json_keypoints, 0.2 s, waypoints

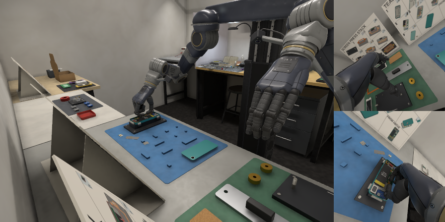R 409 -272 30, -4 0 -100, 100 0 -4, 3, tips 18 33 104, 19 58 105, 6 43 73, -10 40 65, -21 39 59. L 429 268 193, 0 0 -100, -100 0 0, 96, tips 15 12 123, 21 -106 124, 4 -106 125, -13 -107 122, -28 -104 102. Base. Camera 836 436 386, -57 -73 -38, -77 63 -5
{"right": {"points": [414.0, -272.2, 149.7, 398.1, -271.9, 30.2, 420.7, -271.9, 29.4], "thumb": [17.6, 33.2, 103.9], "index": [18.7, 58.2, 104.8], "middle": [6.1, 43.3, 72.6], "ring": [-10.0, 39.9, 64.6], "little": [-21.2, 39.1, 58.6]}, "left": {"points": [429.6, 268.3, 312.7, 371.4, 268.1, 192.9, 487.4, 268.1, 192.6], "thumb": [15.1, 12.0, 123.1], "index": [21.1, -105.7, 124.2], "middle": [4.0, -106.2, 125.3], "ring": [-12.5, -106.9, 121.5], "little": [-28.1, -104.4, 102.2]}, "base": [0.0, 0.0, 0.000]}

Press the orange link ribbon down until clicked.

{"right": {"points": [414.0, -272.5, 138.7, 391.9, -272.3, 19.6, 426.0, -272.3, 18.1], "thumb": [17.5, 26.6, 107.5], "index": [16.6, 69.0, 109.5], "middle": [6.0, 43.4, 74.1], "ring": [-10.1, 40.0, 65.7], "little": [-20.6, 39.1, 59.8]}, "left": {"points": [429.9, 268.1, 312.1, 371.8, 267.9, 192.2, 487.8, 268.0, 192.0]}, "base": [0.5, 0.2, 0.000]}
